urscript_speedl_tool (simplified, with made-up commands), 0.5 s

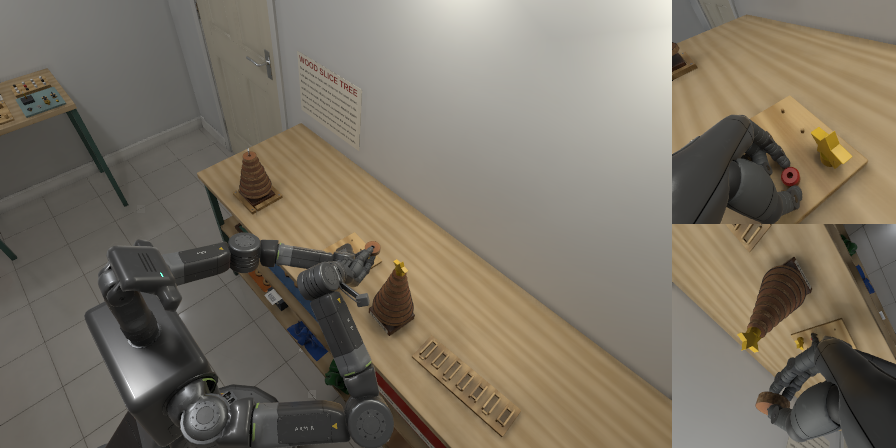R 83 869 652, 58 0 82, 0 100 0, 8, tips 15 34 124, 24 56 125, 6 58 125, -11 43 56, -22 41 51. L 70 1226 885, 38 91 14, 34 0 -94, 12, tips 15 -27 124, 16 -64 124, 6 -43 73, -10 -40 65, -22 -39 59. Base. Camera 1253, 0 75 66, 100 0 0

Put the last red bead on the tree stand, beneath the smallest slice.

right: speedl(in_tool([0.000, 0.000, 0.001, 0.00, 0.00, 0.00]), a=5)
right: rq_move(255)
right: set_thumb([0.000, 0.000, 0.000])
right: set_index([0.000, 0.000, 0.000])
right: set_middle([0.000, 0.000, 0.000])
right: set_ring([0.000, 0.000, 0.000])
right: set_little([0.000, 0.000, 0.000])
left: speedl(in_tool([0.000, 0.000, 0.000, 0.00, 0.00, 0.00]), a=5)
left: rq_move(255)
left: set_thumb([-0.001, -0.002, 0.001])
left: set_index([0.001, 0.002, -0.001])
left: set_middle([0.000, 0.000, -0.008])
left: set_ring([0.000, 0.000, -0.008])
left: set_little([-0.001, -0.001, -0.004])
set_base([0.000, 0.000, 0.000])
